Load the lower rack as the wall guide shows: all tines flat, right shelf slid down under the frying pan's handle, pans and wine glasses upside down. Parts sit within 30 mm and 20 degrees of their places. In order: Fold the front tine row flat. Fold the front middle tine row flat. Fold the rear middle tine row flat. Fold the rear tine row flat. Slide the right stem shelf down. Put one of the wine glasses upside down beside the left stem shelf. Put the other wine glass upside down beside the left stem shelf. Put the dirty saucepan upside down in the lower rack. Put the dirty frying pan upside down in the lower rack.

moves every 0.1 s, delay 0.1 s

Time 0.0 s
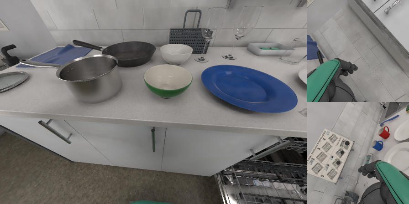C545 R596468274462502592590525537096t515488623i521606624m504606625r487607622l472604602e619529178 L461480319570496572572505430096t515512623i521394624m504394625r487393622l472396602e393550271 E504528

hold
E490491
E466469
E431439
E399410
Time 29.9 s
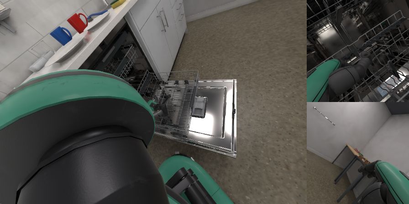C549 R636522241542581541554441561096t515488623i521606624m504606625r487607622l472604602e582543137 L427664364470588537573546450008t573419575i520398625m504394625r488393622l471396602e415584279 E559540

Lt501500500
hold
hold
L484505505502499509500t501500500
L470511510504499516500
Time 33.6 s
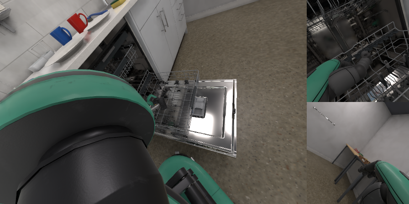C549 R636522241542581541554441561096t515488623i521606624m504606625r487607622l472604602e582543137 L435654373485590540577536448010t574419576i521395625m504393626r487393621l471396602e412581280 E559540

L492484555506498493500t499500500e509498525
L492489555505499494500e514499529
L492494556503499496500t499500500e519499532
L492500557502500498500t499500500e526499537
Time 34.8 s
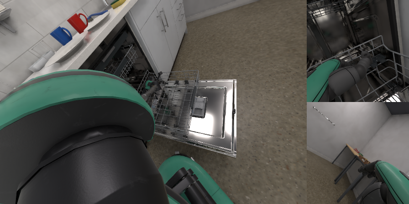C549 R636522241542581541554441561096t515488623i521606624m504606625r487607622l472604602e582543137 L428661418493588547581532452010t573419576i521395625m505392625r487393621l471396602e440581312 E559540

L505490500m498506500r501502502
L505474496m497506501r501505502
L505462492t499500500m499501501
L504470493m500497501r500500499
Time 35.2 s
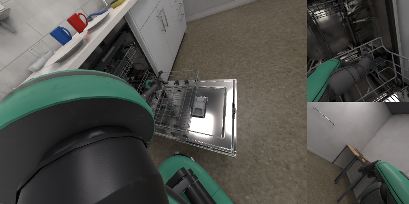C549 R636522241542581541554441561096t515488623i521606624m504606625r487607622l472604602e582543137 L429656417493588547582532452007t573419575i521395625m503398625r488395623l471396602e438581310 E559540

L502487497m501496500r500498499l501500500
Lt499500499
L500500500
L502498498t501500500
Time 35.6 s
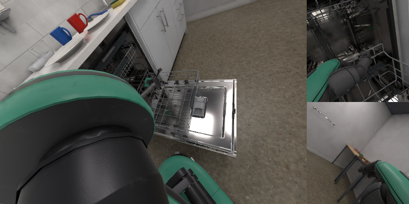C549 R636522241542581541554441561096t515488623i521606624m504606625r487607622l472604602e582543137 L430651415493588547582532452009t572419575i521395625m503394626r488394622l471396602e430580307 E559540

L514495485
L528492469e486504482
L536491459499500500500e484506477
L538491456498500499500e487506477
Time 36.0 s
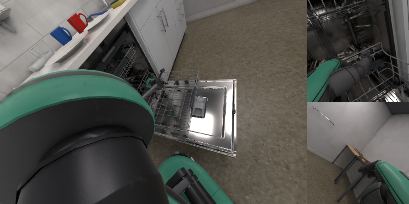C549 R636522241542581541554441561096t515488623i521606624m504606625r487607622l472604602e582543137 L438649408493588547581532452009t573419575i521395625m504394626r488393622l471396602e427582303 E559540

L535496454497501498500e489507477
L534497454496502497500
L532499452495503496500
L532499452494503496500
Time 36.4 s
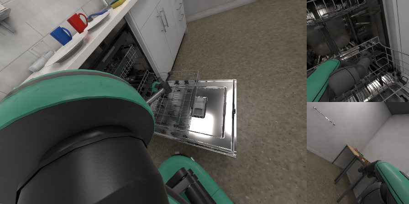C549 R636522241542581541554441561096t515488623i521606624m504606625r487607622l472604602e582543137 L452647389496590544582528449009t573419575i521395625m504394626r488393622l471396602e422584294 E559540

L531499451494503496500e494504479
L532499451495503496500t499500500e496503481
L532500451495503496500e498504482
L532500451494503496500t499500500e501506482
